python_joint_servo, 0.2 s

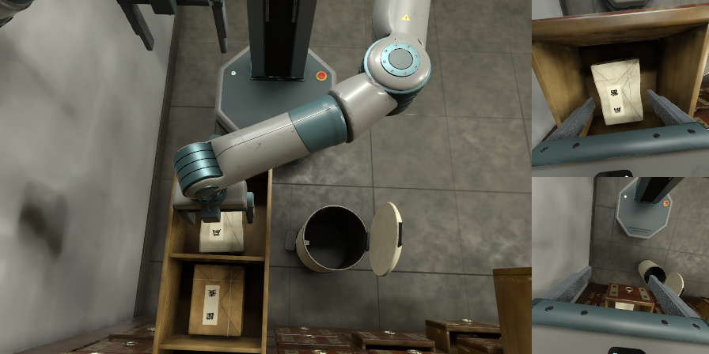R joints 96 39 -59 131 -62 112 -81, 404 -182 1115, 0 0 -100, 0 100 0, 128. L joints 89 -5 -92 62 -96 86 -110, 694 -121 904, 11 1 -99, -6 100 0, 116. Torso joints 666. Camera 821 -16 1671, -28 -1 -96, -4 100 0
right.servo_j([1.682, 0.682, -1.034, 2.285, -1.083, 1.952, -1.417])
right.gripper.move(0.128)
left.servo_j([1.559, -0.080, -1.603, 1.074, -1.673, 1.498, -1.922])
left.gripper.move(0.116)
torso.move(0.666)

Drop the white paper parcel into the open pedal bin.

left.servo_j([1.538, -0.082, -1.615, 1.071, -1.685, 1.481, -1.920])
left.gripper.move(0.113)
